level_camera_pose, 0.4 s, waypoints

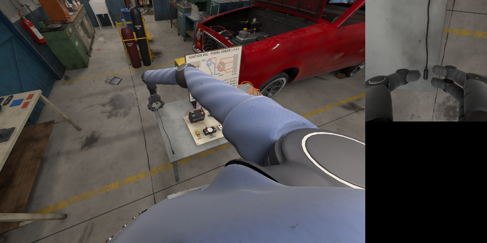R -253 875 835, 0 100 -1, -93 0 -37, 23, tips 0 -24 159, 15 22 160, -15 22 160. Base. Camera 1722, 0 79 61, 100 0 0
R437719459500600499407500463023t500500500i500500500m500500500 B500500500

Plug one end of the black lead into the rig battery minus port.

R437726459500600500407500463023
